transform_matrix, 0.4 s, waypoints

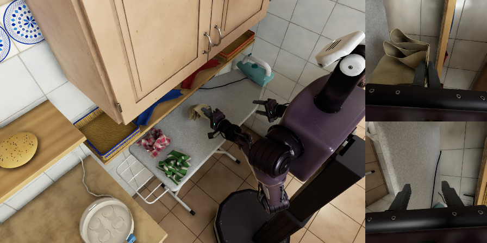R 377 -256 1006, 87 8 -49, 49 4 87, 60. L 520 29 1087, 99 -5 -14, 14 -1 99, 4. Base. Camera -28 653 2140, 44 -38 -81, -67 -74 -2
right matrix: -0.088 0.493 0.866 0.377 0.996 0.038 0.080 -0.256 0.007 0.869 -0.494 1.006; gripper: 0.060
left matrix: 0.056 0.141 0.988 0.520 0.998 -0.015 -0.054 0.029 0.007 0.990 -0.142 1.087; gripper: 0.004
base: 0.000 0.000 0.000

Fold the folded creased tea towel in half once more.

right matrix: -0.088 0.492 0.866 0.377 0.996 0.037 0.080 -0.256 0.007 0.870 -0.494 1.006
left matrix: 0.056 0.134 0.989 0.520 0.998 -0.012 -0.055 0.028 0.004 0.991 -0.135 1.084; gripper: 0.000
